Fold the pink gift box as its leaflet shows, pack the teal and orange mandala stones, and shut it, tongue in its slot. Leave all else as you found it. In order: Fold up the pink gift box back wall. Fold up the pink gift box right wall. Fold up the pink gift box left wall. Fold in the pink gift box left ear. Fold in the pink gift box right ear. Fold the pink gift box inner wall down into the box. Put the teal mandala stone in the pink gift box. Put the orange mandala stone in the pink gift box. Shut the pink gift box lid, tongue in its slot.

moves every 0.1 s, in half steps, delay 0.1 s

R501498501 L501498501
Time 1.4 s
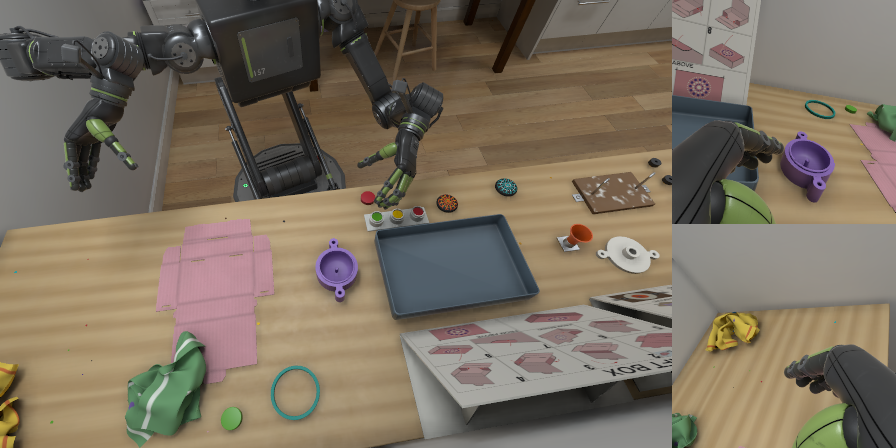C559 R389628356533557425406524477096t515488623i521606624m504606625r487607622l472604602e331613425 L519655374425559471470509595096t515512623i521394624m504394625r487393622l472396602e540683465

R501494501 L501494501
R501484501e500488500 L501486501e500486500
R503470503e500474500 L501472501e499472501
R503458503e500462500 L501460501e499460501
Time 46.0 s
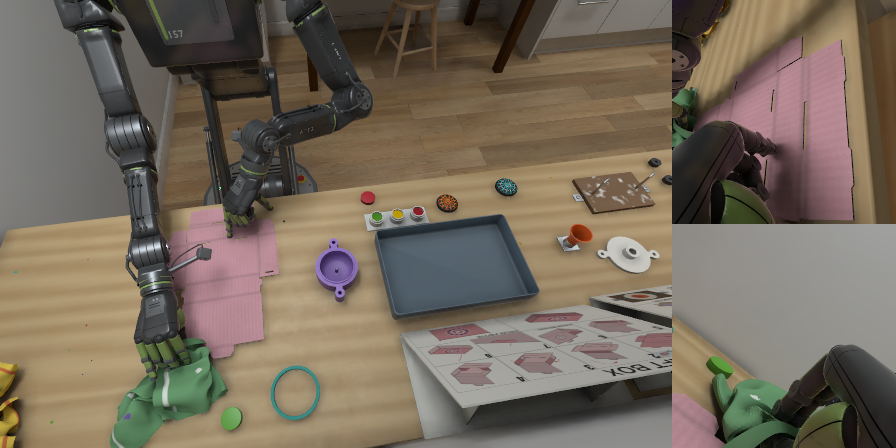C559 R425677281521576438525435428000t517532623i521549625m505546625r488547622l472588610e381644397 L444683365517597482575499566073t515512623i514392623m506456574r490460566l479461560e509653438

R492498474 Li505516505
R492494477 Li505516505
R495494489
hold
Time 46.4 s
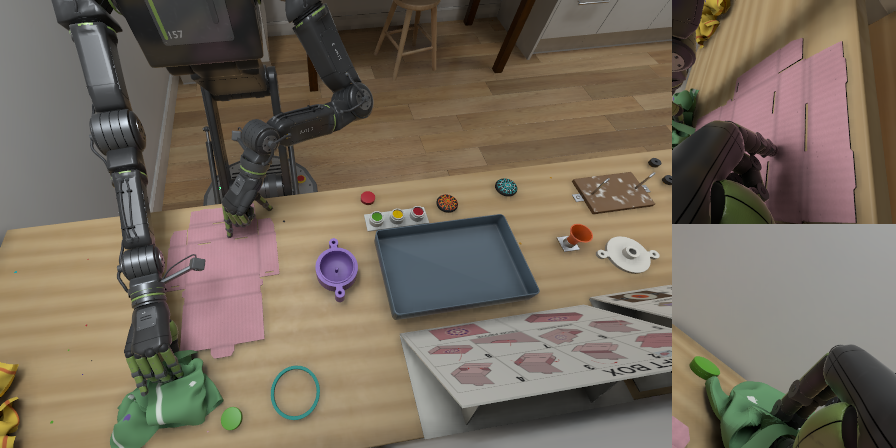C559 R423676275521575438525434429000t517532623i521549625m505547625r488547622l472588610e381633390 L444683365517597482575499566072t515512623i515393623m506456574r490460566l479461560e509653438

Li505516505
hold
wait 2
Li505515504
hold
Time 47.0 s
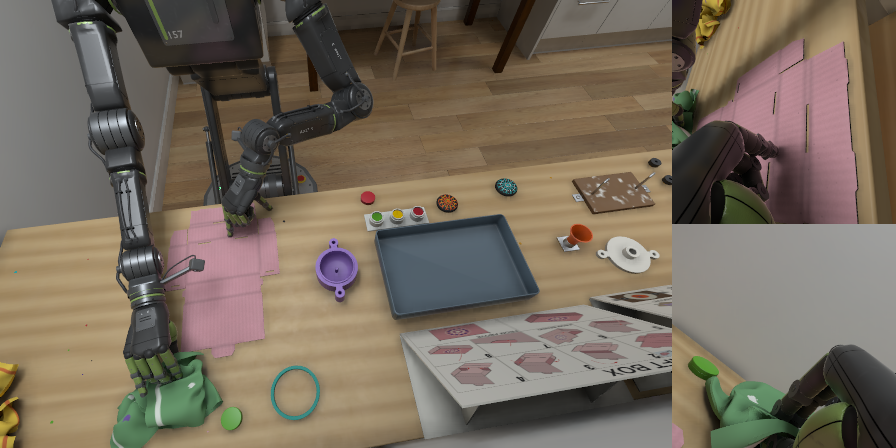C559 R423677275521575438525434429000t517532623i521549625m505547625r488547622l472588610e382632389 L444683365517597482575499566072t515512623i515395624m506456574r490460566l479461560e509653438

hold
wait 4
Li506516505
hold
Rt503534485
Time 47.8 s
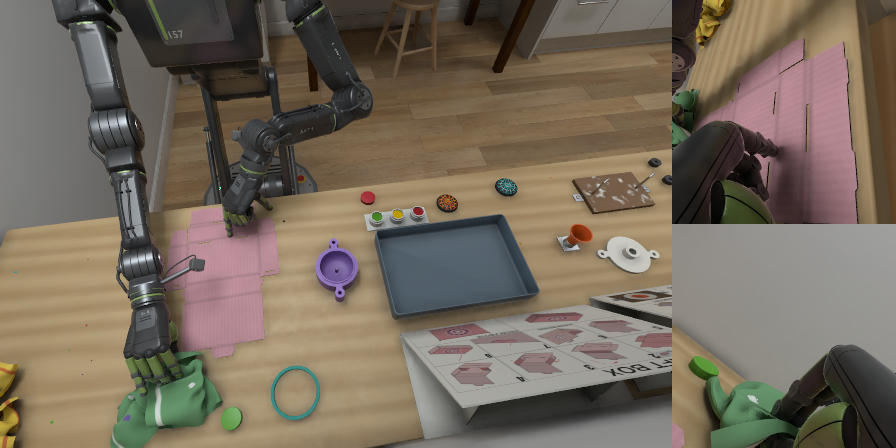C559 R423677275521575438525434429000t517532623i521549625m505547625r488547622l472588610e382632389 L444683365517597482575499566072t515512623i515394624m506456574r490460566l479461560e510653438

Rt502529488i498483492m500494496r499504500l501500500 L501516507
Rt500510496i500505500m499511500r498515501l500498500 L498514504i505515504
Rt499489500i500523501m499523500r498524501l501490500 L500514511
Rt499482501i500526500m500531502r499525501 L501516524i504512503
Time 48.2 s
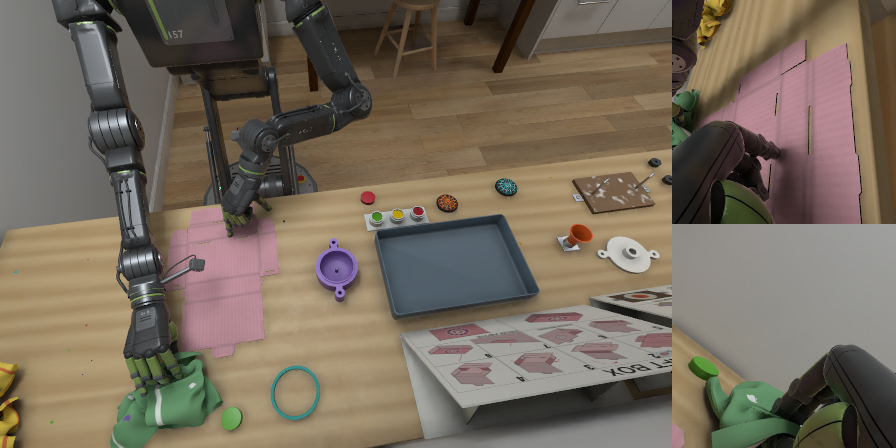C559 R423677275521575438525434429003t516535623i521552626m504553625r487555622l472586610e382632389 L443683364517597482575499566071t515512623i516397625m506456574r490460566l479461560e509653437

R498498504t499477502i499522499m501522500r501517499l501497499 L500518535
R500496506503500500500t499488501i500512499r500509499l500502499 L502516542i504512503
R498496507504500502500t500497501i500505500m500502499r501505499 L503516544i505512503
R498494504504500502500t500501500i500501500 L503516544i505511503
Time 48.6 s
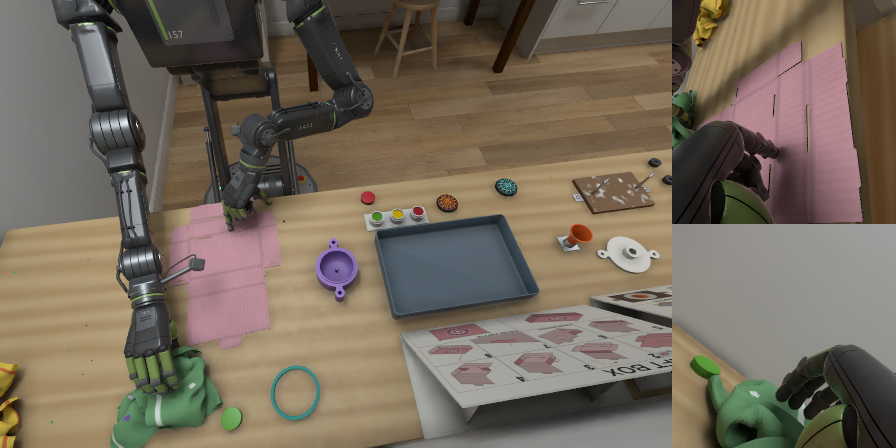C559 R424677276521576439525435428049t515514624i521578625m504579625r487577622l473580609e381633390 L443683370517597482575499566071t515512623i515396624m506456574r490460566l479461560e510654440

R498496504506500500500 L502506534
R498496504504500502500 L502488520
R498498504504500502500 L503472506506500495500
R500496506504500502500 L504460496504496499500i502505502
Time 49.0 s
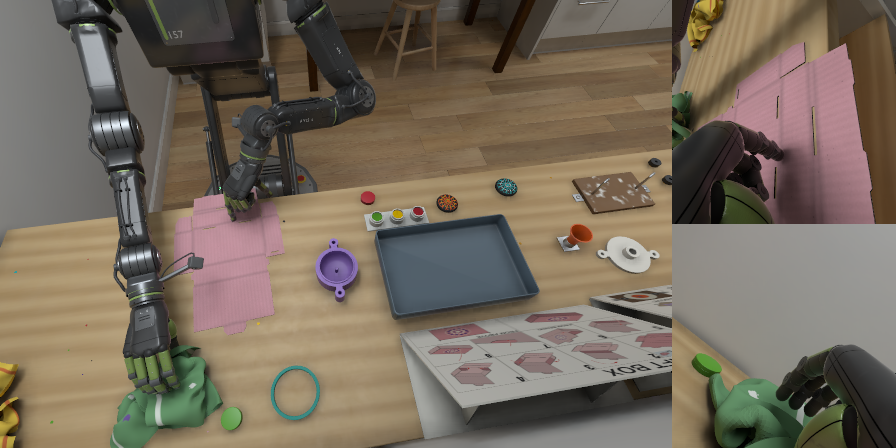C559 R423677276520579441526438426048t515516624i521578625m504579626r487579622l472581609e380635390 L444681375518597484575497566067t515512623i519404627m506456574r490460566l479461560e511654442

R498494504504500502500 L509456486503490506500i497492498
R497496506504500502500 L516456474504480513500i496489497
R498494504504500502500 L522462465505472517500i496491497
R500496506504500502500 L524468464504470518500
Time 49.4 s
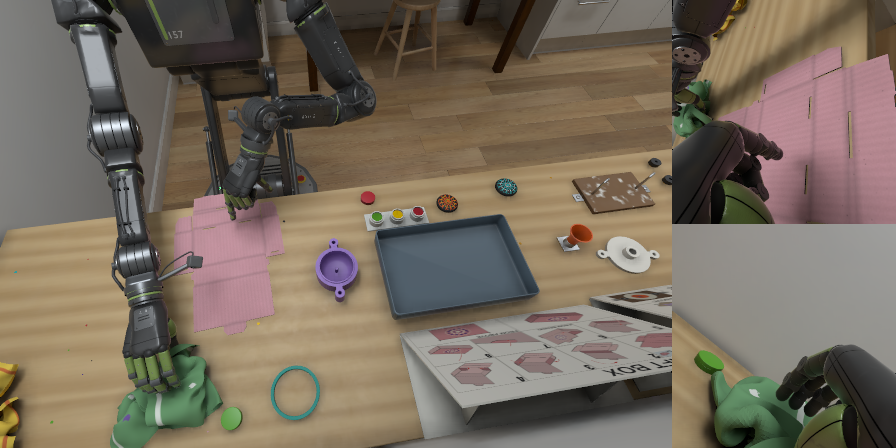C559 R423676277519581444526441424048t515516624i521578625m504579626r487579622l472581609e379635390 L446673370514598488568500574071t515512623i517397625m506456574r490460566l479461560e511652438

R497490506503500500500e489500497 L525472465502470520500i499498499
R497484508e482506501 L525474465502470520500
R497478508e480508502 L524474464502468520500
R497478508501500501500e482510501 L524474464502468520500
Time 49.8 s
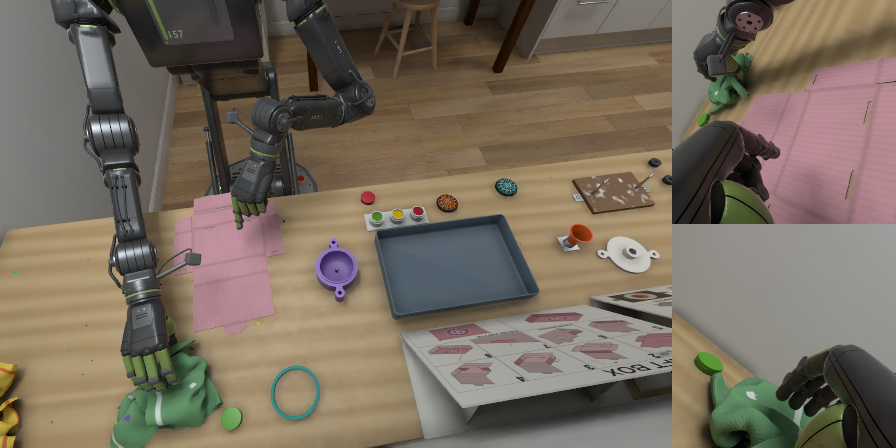C559 R423674278519582446527443423048t515515624i521578625m504579626r487579622l472581609e377636391 L451667363501600492549506587071t515512623i515397625m506456574r490460566l479461560e511652437

R497472511506498503500e475504496 L526472464502470520500
R495462515513494505500 L526472464502470520500
R497454517517492506500 L524472464502468520500
R497452520520490506500 L522474465502468520500
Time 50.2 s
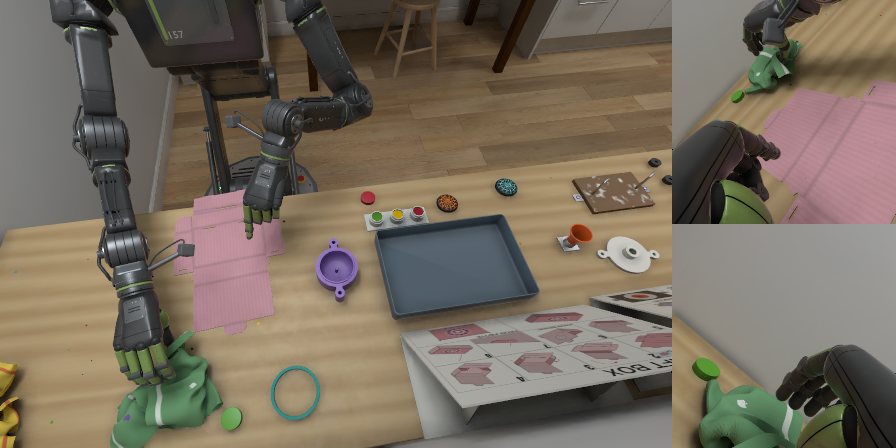C559 R422668280517586451530448420048t515515624i521578625m504579626r487579622l472581609e371638390 L457661354487599493526510596071t515512623i515397625m506456574r490460566l479461560e510652436

R498464516515492505500 L525474465502470520500
R497482508507496502500 L525474465502470520500
L525474465502468520500
L525474465502468520500
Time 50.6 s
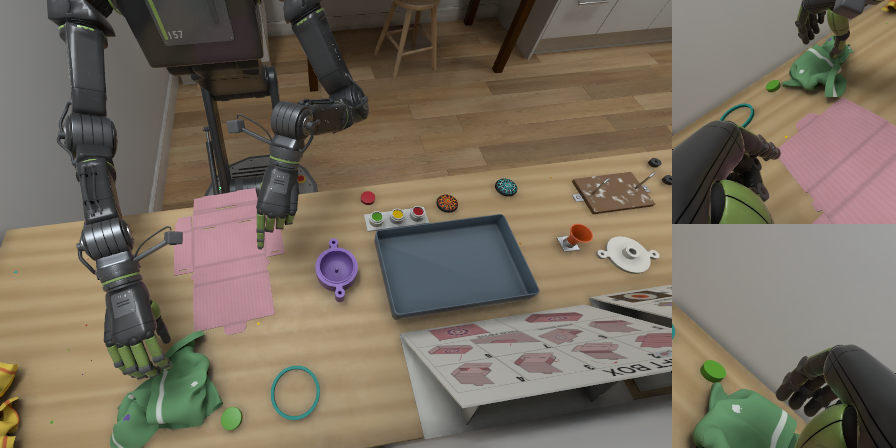C559 R422663283517590460535456417048t515515624i521578625m504579626r487579622l472581609e366634388 L462656346474596491502510599071t515512623i515397625m506456574r490460566l479461560e507652433

L516480476502478514500
R500496503 L507490490
R500496503 L503496500500498500500
L500498503
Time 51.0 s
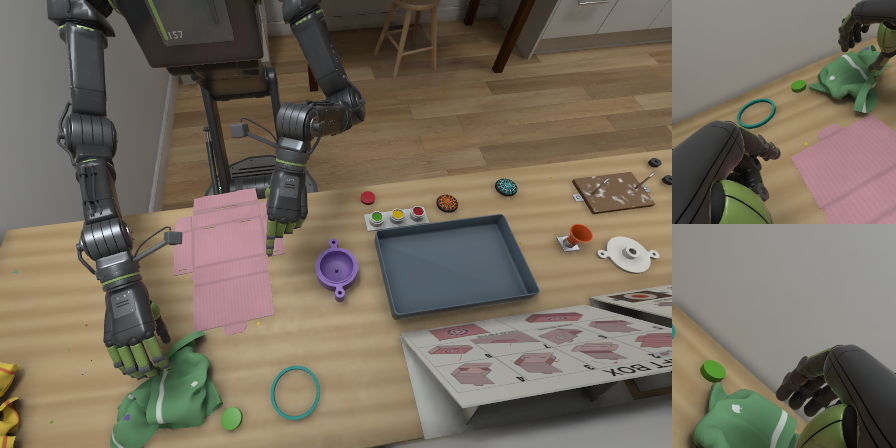C559 R422663283517590460535456417048t515515624i521578625m504579626r487579622l472581609e366634388 L464653342467594489488508599071t515512623i515397625m506456574r490460566l479461560e505652430

hold
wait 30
Rt500498501i500503501m500497499r500499500
Rt500491502i499511502m500483490r500491498l501496500
Rt500481500i496520500m501471474r501472483l503479495
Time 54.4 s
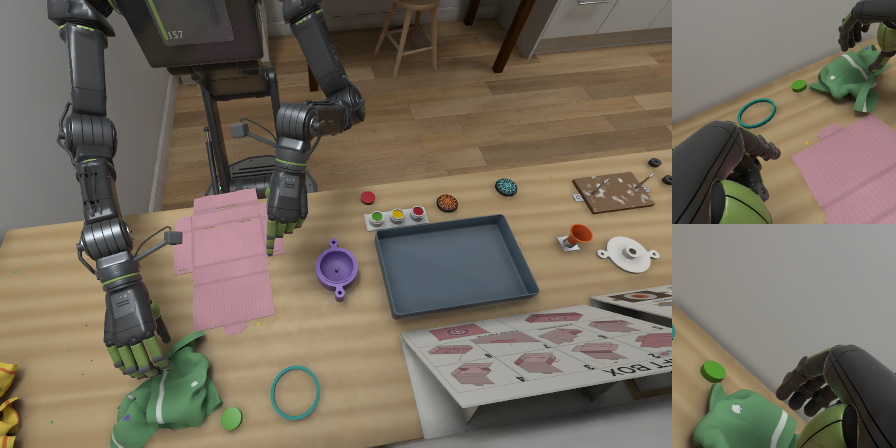C559 R422663283517590460535456417049t515514625i521580626m504577625r487579622l472581609e366634388 L465653342467594488488508599071t515512623i515397625m506456574r490460566l479461560e505652431

Rt500477498i495521498m502470459r502462458l506460477
Rt500481497i496516497m502482464r502474452l505464457
Rr501491465l502482458
Rt500496499m500498492l501497477
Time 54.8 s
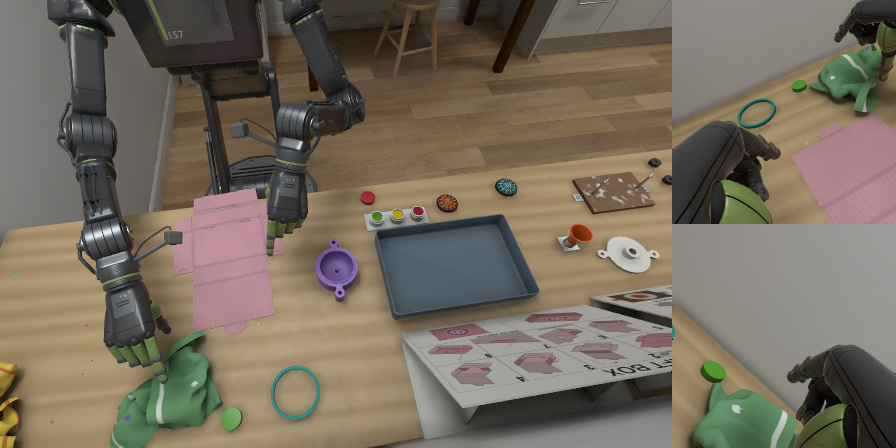C559 R422663283517590460535456417070t515489623i516605624m506543581r489540575l478538576e366634388 L465653342467594488488508599071t515512623i515397625m506456574r490460566l479461560e505652431

Rm500500495r501500495l500501492
Rm500501496l501500498
R500496511501496501500l501500498 Lt500487502i499508501
R497492541505488506500r500500499 Lt500483500i499512501
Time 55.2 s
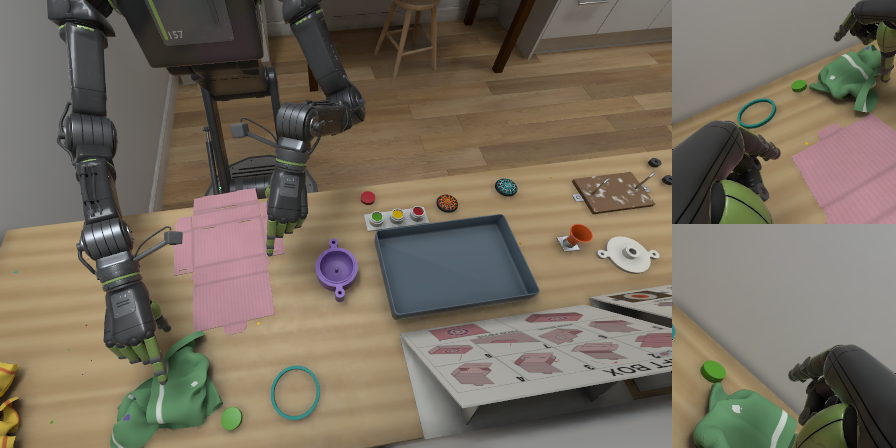C559 R422663283517590460535456417072t515487623i515605624m506543575r490540567l479539561e366634388 L465653342467594488488508599070t515512623i515397625m506456574r490460566l479461560e505652431

R494490569508482509500 Lt500485498i500510500
R495490582511478509500 Lt500490493
R498492585512474510500 Lt500495493i500507489
R499494583511472512500
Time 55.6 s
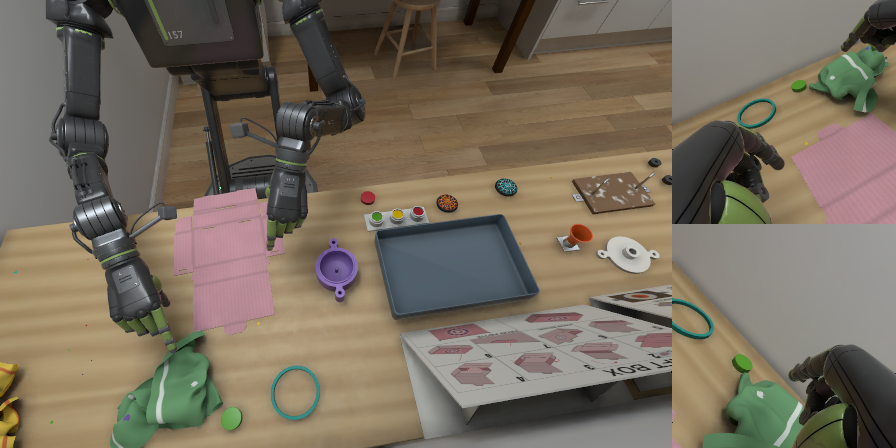C559 R421661295516593466546462420072t515487623i515605624m506544574r490540566l479539560e358639391 L464653342467594488488508599046t515494621i515410626m506456574r490460566l479461560e505652431

R498498582511472512500 Lt500497493i500503492
R496502581510468513500 Lt500497497i500499500
R498506576507464513500 Lt501492497i501506501m500500499r500499498l500500498
R498510571503464511500 Lt500498498i500502500m500501500r500499500l500500499
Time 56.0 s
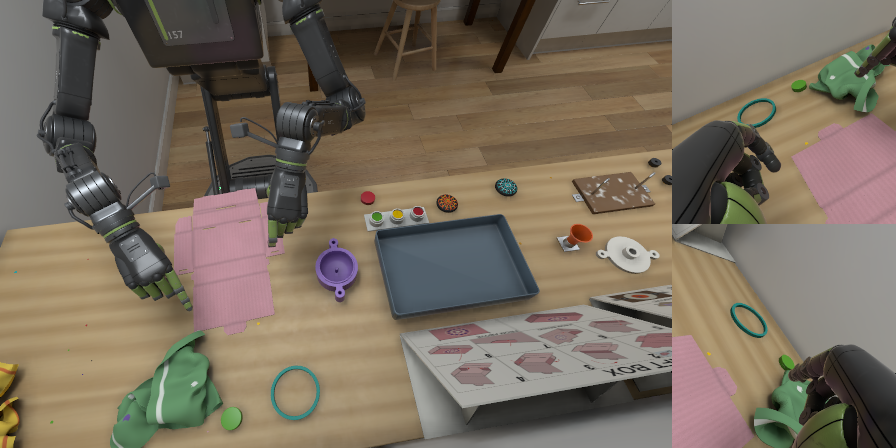C559 R421662315513596477568474432072t515487623i515605624m506544574r490540566l479539560e348641394 L464653342467594488488508599038t515489613i515416617m506456574r490460566l479461560e505652431

R498512568503464511500 Lt500495497i500506498m500500499r500500499
R500512566503464511500 Lt500492498i501508498m500500497r500500497l501500498
R500512566503464511500 Lt500490498i501510497m500500497r500500497
R500512566503464511500 Lt501494499i501505499m500500497r500500497l501499497
